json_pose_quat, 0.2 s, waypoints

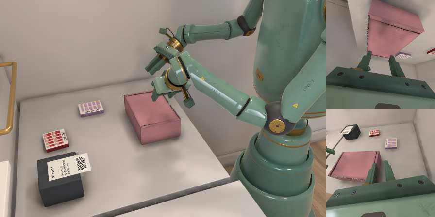R 493 -229 145, 74 42 -52, 50 -87 1, 20. L 464 -29 147, 24 -56 -79, 94 33 6, 50. Base. Camera 543 851 712, -8 -82 -57, -100 9 0
{"right": {"position": [0.493, -0.229, 0.145], "rotation": [0.122, -0.840, -0.230, -0.476], "gripper": 0.020}, "left": {"position": [0.464, -0.029, 0.147], "rotation": [0.276, 0.555, 0.767, -0.164], "gripper": 0.050}, "base": [0.000, 0.000, 0.000]}

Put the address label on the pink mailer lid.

{"right": {"position": [0.521, -0.214, 0.147], "rotation": [0.126, -0.856, -0.265, -0.426]}, "left": {"position": [0.492, -0.005, 0.154], "rotation": [0.292, 0.562, 0.770, -0.082]}, "base": [0.000, 0.000, 0.001]}
